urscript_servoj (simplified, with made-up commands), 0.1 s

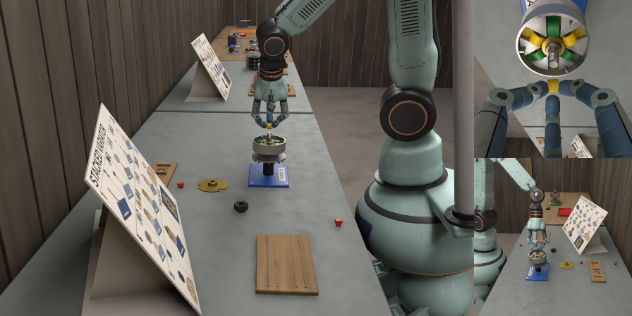R joints 15 -8 133 -28 42 36, 273 -169 154, -1 -37 -93, 87 -47 18, 10, tips 0 -14 147, 13 8 147, -9 5 145. Torso joints 192. Base. Camera 306 1012 512, 5 -93 -37, -100 -5 0
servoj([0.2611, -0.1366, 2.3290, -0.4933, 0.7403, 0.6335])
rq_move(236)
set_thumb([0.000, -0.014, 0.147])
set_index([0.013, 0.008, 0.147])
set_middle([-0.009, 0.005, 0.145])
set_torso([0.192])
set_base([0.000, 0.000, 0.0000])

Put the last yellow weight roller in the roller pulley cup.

servoj([0.2588, -0.1059, 2.3485, -0.5218, 0.6970, 0.6724])
rq_move(255)
set_thumb([0.000, -0.011, 0.145])
set_index([0.010, 0.003, 0.145])
